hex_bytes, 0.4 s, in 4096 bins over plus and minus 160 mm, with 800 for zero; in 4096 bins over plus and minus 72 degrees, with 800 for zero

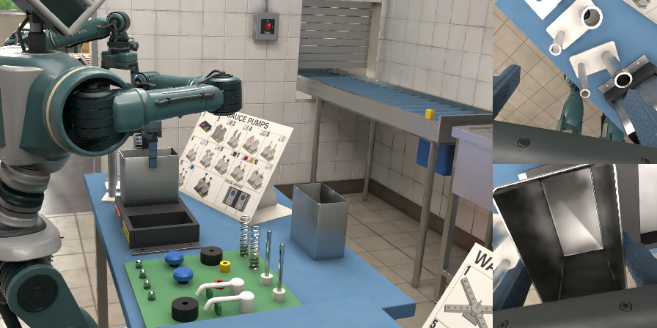R -248 449 1551, 0 100 0, 34 0 -94, 85. L -373 307 1790, 2 100 0, 82 -1 -57, 110. Base. Camera 623, 1 28 96, 100 -4 0

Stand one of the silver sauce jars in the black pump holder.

80080993B800800800561800800800800800800000800800800
